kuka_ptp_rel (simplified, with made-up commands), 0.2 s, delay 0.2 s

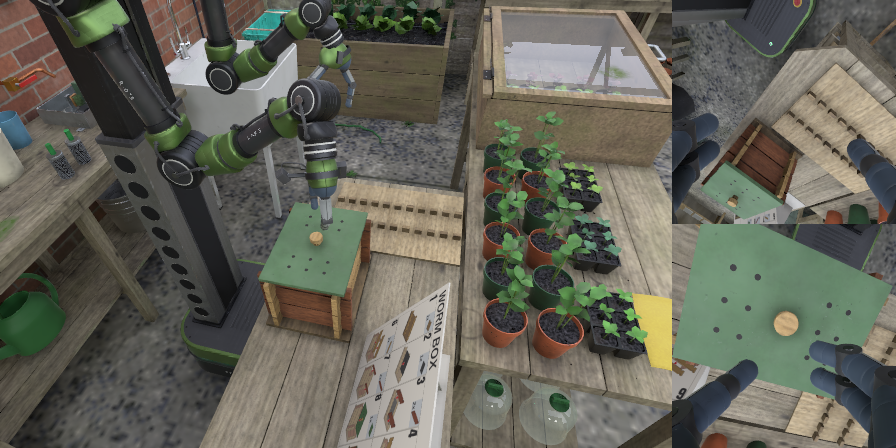R joints -2 9 116 -33 -108 -131, 489 -253 288, -9 8 -99, -44 89 12, 40, tips 0 -29 146, 12 28 147, -12 28 146. L joints 3 -10 139 0 -101 -144, 385 183 303, -8 -39 -92, 82 50 -28, 100, tips 0 59 146, 12 -58 147, -12 -58 147. Torso joints 837. Base. Camera 697 -822 864, -21 67 -71, 97 26 -4

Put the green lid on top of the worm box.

R: PTP_REL {A1 0.11, A2 0.11, A3 -0.01, A4 0.09, A5 0.05, A6 -0.12}
R: GRIP(39.8)
L: PTP_REL {A1 -0.01, A2 0.07, A3 -0.10, A4 -0.01, A5 0.01, A6 0.01}
